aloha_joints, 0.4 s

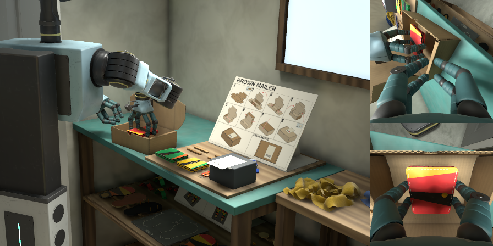R joints 62 15 -67 67 59 -92 -22, 546 -81 913, -1 0 -100, 38 93 -1, 79, tips 19 -47 131, 19 49 132, -19 48 132, -19 -48 132. L joints 54 24 -55 54 107 -69 -82, 579 56 939, 0 -81 -58, 0 58 -81, 9, tips 19 13 131, 19 -13 131, -19 -13 131, -19 13 131. Torso joints 772. Base. Camera -1335 -969 1561, 90 34 -28, 35 -93 2
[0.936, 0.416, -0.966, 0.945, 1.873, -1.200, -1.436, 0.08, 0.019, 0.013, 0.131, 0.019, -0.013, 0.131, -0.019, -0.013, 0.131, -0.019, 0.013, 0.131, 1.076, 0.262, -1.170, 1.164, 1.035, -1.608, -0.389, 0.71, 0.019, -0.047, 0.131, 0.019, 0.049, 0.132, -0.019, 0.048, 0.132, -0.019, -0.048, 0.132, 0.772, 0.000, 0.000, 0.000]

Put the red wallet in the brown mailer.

[0.936, 0.416, -0.965, 0.944, 1.874, -1.201, -1.438, 0.09, 0.019, 0.013, 0.131, 0.019, -0.013, 0.131, -0.019, -0.013, 0.131, -0.019, 0.013, 0.131, 1.019, 0.218, -1.193, 1.047, 0.989, -1.489, -0.430, 0.59, 0.019, -0.046, 0.131, 0.019, 0.047, 0.132, -0.019, 0.046, 0.132, -0.019, -0.046, 0.132, 0.772, 0.000, 0.000, 0.000]
